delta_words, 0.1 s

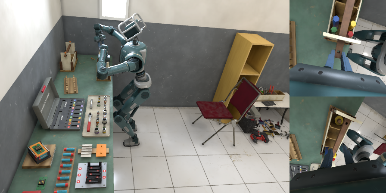R -347 870 2120, 22 96 -15, 73 -6 68, 31. L -286 953 1879, -5 97 25, 98 0 18, 19. Base. Camera 1143, 6 56 83, 99 -11 0

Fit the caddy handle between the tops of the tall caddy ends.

R right 0 L left 1 away 5 tipaway 0 close 19 B500500500
